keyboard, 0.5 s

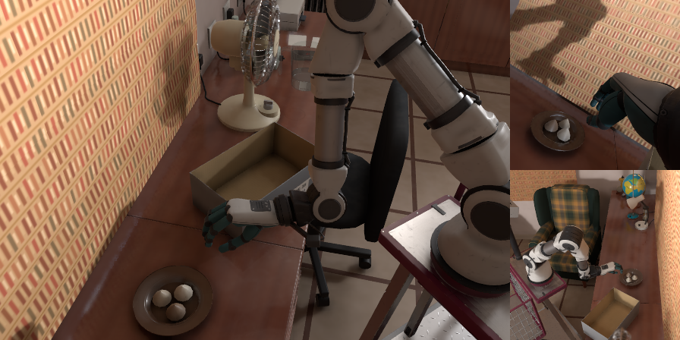R -66 719 567, -65 74 -16, -75 -66 -1, 20, tips 15 29 124, 21 64 125, 4 65 125, -12 65 122. Camera 1585, 1 67 74, 100 -1 0

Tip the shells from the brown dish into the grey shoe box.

> d18 f40 s14 i5 q5
